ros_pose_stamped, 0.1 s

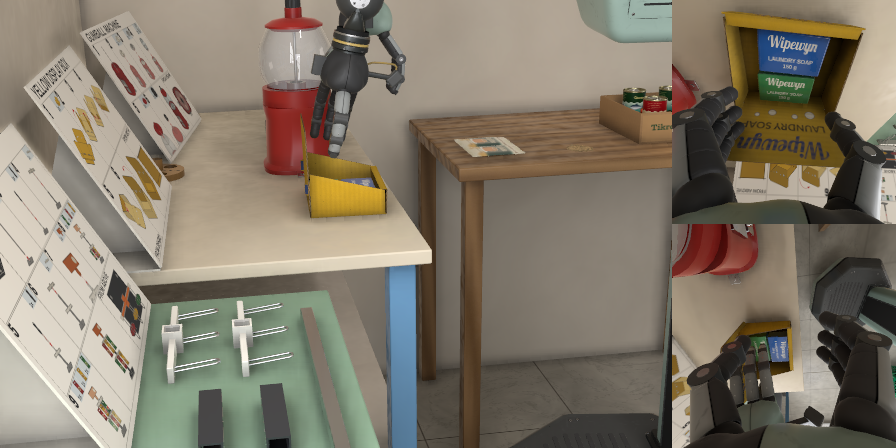R 480 -133 178, 3 1 -100, -99 -12 -3, 79, tips 0 -49 145, 23 47 147, 0 48 147, -23 48 147. L 536 0 110, 22 2 -97, -13 99 -1, 98, tips 0 59 145, 23 -59 147, 0 -57 147, -23 -57 147. Base. Camera 456 1525 460, 5 -95 -31, -100 -4 -3
right_pose: {position: {x: 0.4800, y: -0.1327, z: 0.1781}, orientation: {x: -0.747, y: 0.664, z: -0.006, w: 0.013}}
right_gripper: {position: 0.0790}
right_thumb: {thumb_x: 0.0000, thumb_y: -0.0490, thumb_z: 0.1454}
right_index: {index_x: 0.0230, index_y: 0.0473, index_z: 0.1469}
right_middle: {middle_x: 0.0000, middle_y: 0.0476, middle_z: 0.1468}
right_ring: {ring_x: -0.0230, ring_y: 0.0476, ring_z: 0.1466}
left_pose: {position: {x: 0.5358, y: -0.0001, z: 0.1100}, orientation: {x: -0.065, y: 0.991, z: 0.002, w: 0.113}}
left_gripper: {position: 0.0982}
left_thumb: {thumb_x: 0.0000, thumb_y: 0.0588, thumb_z: 0.1447}
left_index: {index_x: 0.0230, index_y: -0.0588, index_z: 0.1465}
left_middle: {middle_x: 0.0000, middle_y: -0.0572, middle_z: 0.1465}
left_ring: {ring_x: -0.0230, ring_y: -0.0567, ring_z: 0.1467}
base: {forward: 0.0000, left: 0.0000, turn_left: 0.000}

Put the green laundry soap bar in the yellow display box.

right_pose: {position: {x: 0.4801, y: -0.1328, z: 0.1781}, orientation: {x: -0.747, y: 0.665, z: -0.006, w: 0.013}}
right_gripper: {position: 0.0794}
right_thumb: {thumb_x: 0.0000, thumb_y: -0.0491, thumb_z: 0.1453}
right_index: {index_x: 0.0230, index_y: 0.0471, index_z: 0.1468}
right_middle: {middle_x: 0.0000, middle_y: 0.0472, middle_z: 0.1467}
right_ring: {ring_x: -0.0230, ring_y: 0.0480, ring_z: 0.1466}
left_pose: {position: {x: 0.5292, y: -0.0003, z: 0.1581}, orientation: {x: -0.066, y: 0.991, z: 0.004, w: 0.113}}
left_gripper: {position: 0.0988}
left_thumb: {thumb_x: 0.0000, thumb_y: 0.0589, thumb_z: 0.1448}
left_index: {index_x: 0.0230, index_y: -0.0577, index_z: 0.1471}
left_middle: {middle_x: 0.0000, middle_y: -0.0575, middle_z: 0.1460}
left_ring: {ring_x: -0.0230, ring_y: -0.0571, ring_z: 0.1467}
base: {forward: 0.0001, left: -0.0002, turn_left: 0.000}
